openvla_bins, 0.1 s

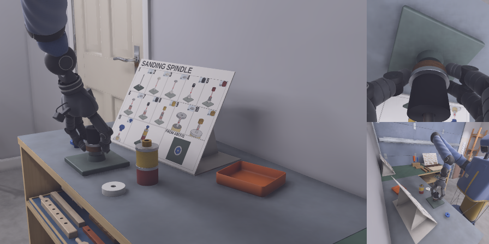R -246 61 1180, 22 82 53, -81 -15 56, 49, tips 0 -36 176, 15 36 178, -15 37 178. Base. Camera 425, 1 -97 -26

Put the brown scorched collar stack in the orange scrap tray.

128 119 126 128 128 128 58 128 128 128 128 128 128 128 128 128 128 128 128
